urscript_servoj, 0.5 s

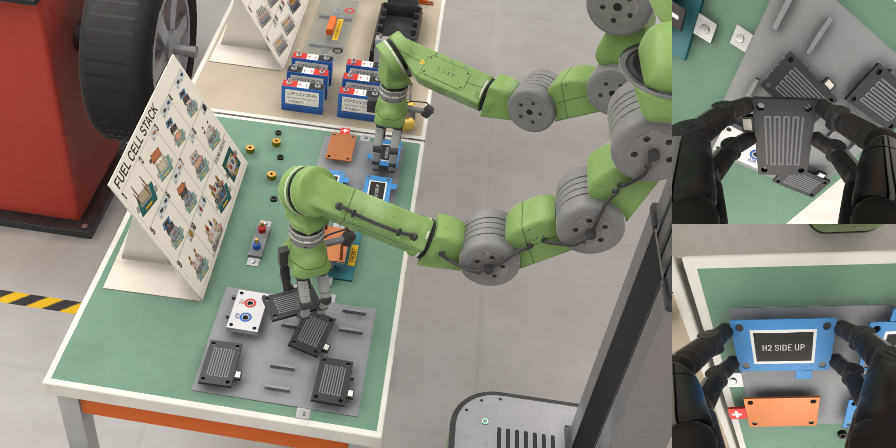R joints 21 -11 54 53 140 118 29, 470 -348 20, 0 0 -100, 1 100 0, 92, tips 18 -54 147, 18 54 147, -18 54 147, -18 -54 147. L joints -1 16 23 69 127 138 69, 566 186 81, 0 0 -100, -51 86 0, 53, tips 19 35 146, 18 -35 146, -18 -34 146, -18 35 146. Torso joints 818. Base. Camera 401 1306 1296, 8 -73 -67, -99 -15 5
servoj([0.3702, -0.1943, 0.9410, 0.9292, 2.4480, 2.0624, 0.5125]) # right
rq_move(69) # right
set_thumb([0.018, -0.054, 0.147]) # right
set_index([0.018, 0.054, 0.147]) # right
set_middle([-0.018, 0.054, 0.147]) # right
set_ring([-0.018, -0.054, 0.147]) # right
servoj([-0.0213, 0.2868, 0.3975, 1.2064, 2.2236, 2.4132, 1.2042]) # left
rq_move(148) # left
set_thumb([0.019, 0.035, 0.146]) # left
set_index([0.018, -0.035, 0.146]) # left
set_middle([-0.018, -0.034, 0.146]) # left
set_ring([-0.018, 0.035, 0.146]) # left
set_torso([0.818])
set_base([0.000, 0.000, 0.0000])

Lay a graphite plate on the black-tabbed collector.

rq_move(99) # right
set_thumb([0.018, -0.049, 0.148]) # right
set_index([0.018, 0.046, 0.148]) # right
set_middle([-0.018, 0.046, 0.148]) # right
set_ring([-0.018, -0.046, 0.148]) # right
servoj([-0.2082, 0.2307, 0.5839, 1.1034, 2.1702, 2.4811, 0.3549]) # left
rq_move(178) # left
set_thumb([0.019, 0.025, 0.145]) # left
set_index([0.018, -0.020, 0.143]) # left
set_middle([-0.018, -0.020, 0.143]) # left
set_ring([-0.018, 0.021, 0.144]) # left
set_base([0.000, 0.000, 0.0001])
